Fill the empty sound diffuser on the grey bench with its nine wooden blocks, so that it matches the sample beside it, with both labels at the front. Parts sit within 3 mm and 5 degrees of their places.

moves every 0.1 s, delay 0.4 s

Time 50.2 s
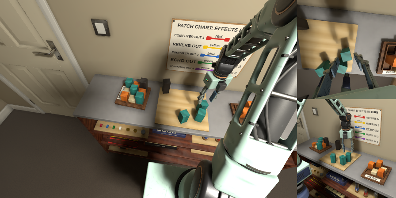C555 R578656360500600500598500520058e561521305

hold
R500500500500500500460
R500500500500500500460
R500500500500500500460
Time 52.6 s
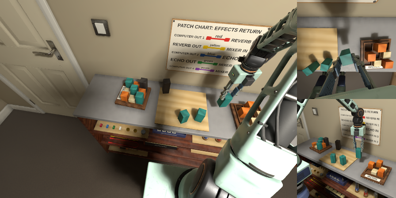C555 R605645359500600500600500510039e570521301

R550489498500506499500
R549491499501506499500
R549496499501506499500
R547502499500505500500
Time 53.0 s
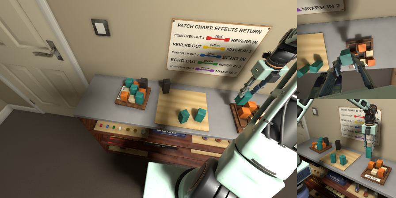C555 R627640359499600499600501501039e579525300

R535511499500503500500
R521516499
R508511500
hold
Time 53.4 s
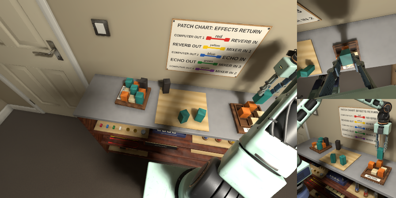C554 R649637359499600500600501492039e589533302

hold
hold
R499511500
R499522500
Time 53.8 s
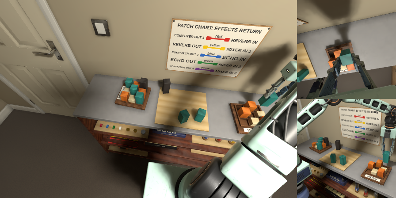C555 R657642359499600500600501491039e596542304

R500529500
R500529500
R500523499
R500514499
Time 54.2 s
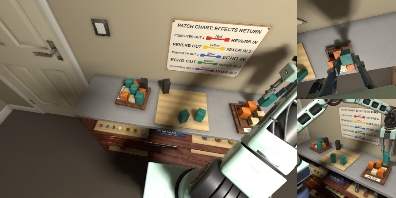C554 R657645359499600500600501491039e596542304

R500510500
R499510500
hold
hold
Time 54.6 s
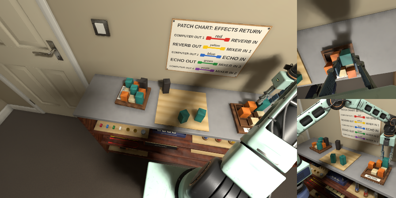C555 R657656358499600500600501491039e598547306

R500500500
hold
R500501500500500500519
hold
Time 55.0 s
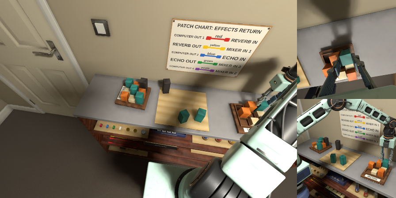C555 R657659358500600500600500490039e599549307

hold
R500500500
hold
hold
hold
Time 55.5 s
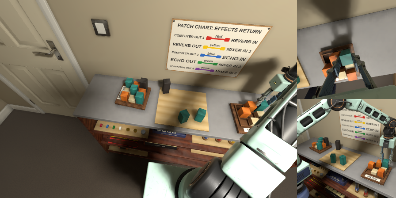C555 R657659358500600500600500490046e599549307

hold
R500488500
R499475500
R494463499
R486457498
R473463497500502500500
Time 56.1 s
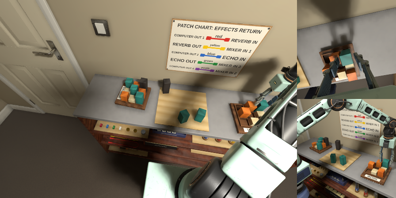C555 R657659358500600500600500490058e599549307

R460475495500504500500
R453488493499505501500
R450496493499505501500
R451503493500506500500
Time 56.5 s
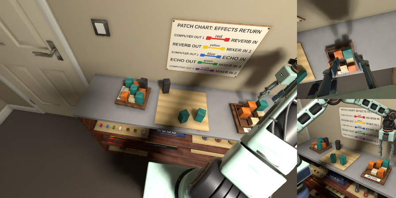C555 R655647358500600500600500490058e594540304

R450506493500506501500
R449507493499506501500
R450508493499506501500
R450508493500505501500
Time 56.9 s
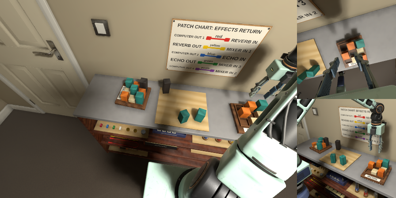C555 R634637355500600500599500484058e581525299

R449508493500505501500
R450507493499506500500
R450508493499506500500
R450510494500505501500
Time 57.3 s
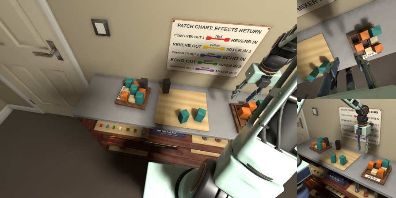C555 R612641351500600500597500474058e570518296

R452511494500505501500
R462512494500504501500
R474511496
R487506498500501501500
